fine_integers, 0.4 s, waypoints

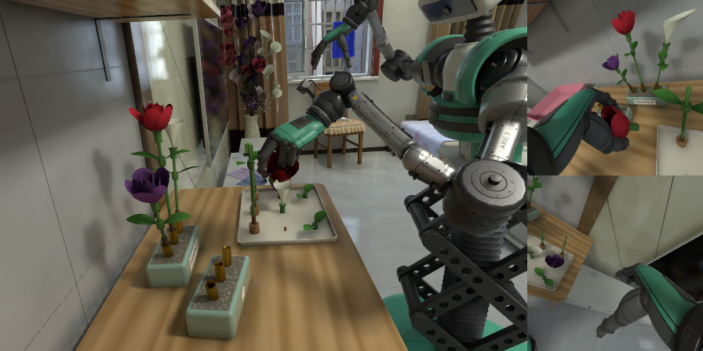R 402 -279 415, 0 0 -100, 100 0 0, 96, tips 15 -12 123, 21 106 124, 4 106 125, -13 107 122, -28 104 102. L 517 290 226, 31 -4 -95, -67 -72 -19, 54, tips 16 -9 124, 24 -75 125, 6 -82 125, -10 -43 56, -22 -42 51. Base. Camera 403 985 472, 19 -92 -34, -98 -18 -4
40232,-27931,41522,-22204,-22218,-26,9600,1494,-1203,12306,2111,10564,12424,395,10633,12532,-1255,10668,12163,-2814,10436,10223,51723,29017,22594,-27976,11404,-4746,5442,1555,-881,12431,2354,-7474,12495,614,-8172,12515,-999,-4297,5612,-2194,-4188,5064,0,0,0

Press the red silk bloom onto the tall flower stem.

40240,-27949,41523,-22194,-22213,-42,9600,1492,-1200,12307,2112,10562,12425,393,10631,12533,-1256,10666,12164,-2815,10434,10224,55784,24168,29288,-27154,9645,2131,3975,1575,-2065,12358,2279,-7287,12437,621,-7259,12417,-1015,-4279,5602,-2123,-4108,5125,-8,-10,-3
